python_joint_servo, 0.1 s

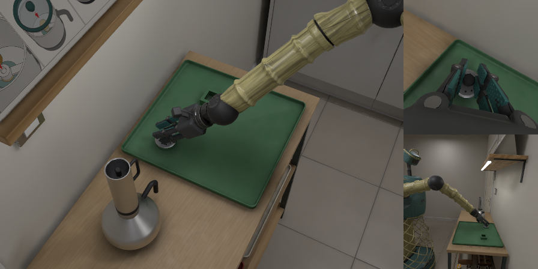R joints 108 13 40 84 -140 -21 -83, 984 35 53, 69 31 -65, 42 -91 0, 24. Torso joints 674. Camera 382 655 1223, 35 -47 -81, -81 -59 -1
arm.servo_j([1.882, 0.224, 0.699, 1.458, -2.445, -0.358, -1.442])
arm.gripper.move(0.024)
torso.move(0.674)

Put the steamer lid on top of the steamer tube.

arm.servo_j([1.902, 0.221, 0.692, 1.467, -2.431, -0.355, -1.443])
arm.gripper.move(0.000)
